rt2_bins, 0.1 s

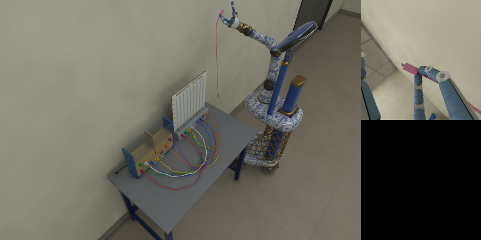R 424 342 934, 63 59 51, 36 36 -86, 72, tips 0 -113 126, 8 -1 147, -11 -1 147. Base. Camera -582 1884 1768, 47 -50 -72, -75 -66 -3

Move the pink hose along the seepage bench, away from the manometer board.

0 120 128 131 130 126 129 151 128 128 128 128 128 128 128 128 128 128 128 128
